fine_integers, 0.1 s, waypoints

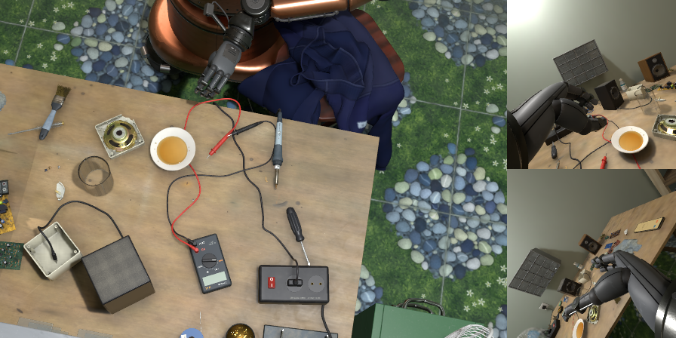R 423 -388 287, 71 69 14, 69 -66 -29, 81, tips 13 -10 103, 18 89 104, 3 90 105, -11 90 102. L 585 31 184, 57 -46 -68, -79 -11 -60, 26, tips 13 -20 104, 18 -58 105, 3 -59 105, -10 -59 102. Camera 1259 172 1775, -30 1 -95, -18 98 6
42346,-38774,28726,-16218,-3851,-16564,8060,1253,-1033,10330,1775,8897,10428,330,8962,10529,-1055,8988,10218,58453,3140,18378,-19041,20227,-12113,2616,1263,-1974,10435,1760,-5847,10537,342,-5854,10538,-1046,-5927,10227

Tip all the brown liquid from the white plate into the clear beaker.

42377,-38778,28766,-16212,-3859,-16564,8060,1251,-1032,10330,1776,8896,10428,329,8961,10529,-1056,8988,10219,59977,356,14378,-17307,19813,-9259,2530,1271,-1900,10476,1758,-5866,10541,342,-5848,10541,-1049,-5887,10229
